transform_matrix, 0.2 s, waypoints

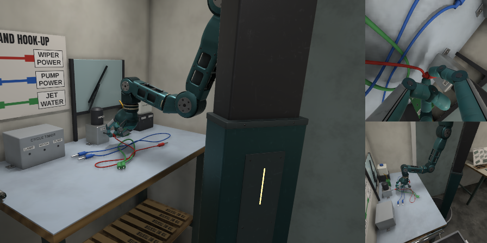R 428 309 52, 50 41 -76, 59 48 65, 22, tips 0 29 105, 12 7 151, -12 7 151. Base. Camera -666 398 391, 91 -33 -24, -33 -94 5
matrix: -0.635 0.587 0.502 0.428 0.773 0.484 0.411 0.309 -0.002 0.649 -0.761 0.052; gripper: 0.022; thumb: 0.000 0.029 0.105; index: 0.012 0.007 0.151; middle: -0.012 0.007 0.151
base: 0.000 0.000 0.000

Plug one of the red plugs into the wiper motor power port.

matrix: -0.635 0.587 0.502 0.434 0.773 0.485 0.410 0.314 -0.003 0.648 -0.761 0.051; gripper: 0.007; index: -0.003 -0.002 0.141; middle: 0.004 -0.002 0.141
